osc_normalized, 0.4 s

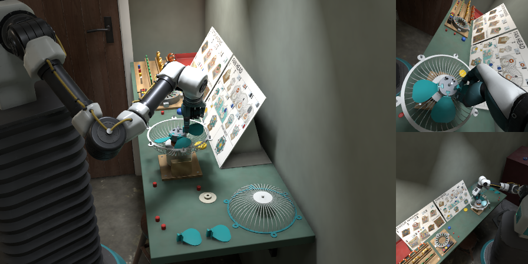R 417 -340 163, -13 -2 -99, 69 72 -10, 8, tips 15 30 124, 15 62 125, 7 45 63, -10 43 56, -22 42 51. Base. Camera -338 -1302 848, 55 67 -50, 77 -64 -1

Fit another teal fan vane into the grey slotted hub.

[0.014, 0.004, -0.029, 0.000, -0.010, 0.001, 1.00, 0.000, 0.000, 0.000, 0.000, 0.000, 0.000, 0.000, 0.000, 0.000, 0.000, 0.000, 0.000, 0.000, 0.000, 0.000, 0.000, 0.000, 0.000]
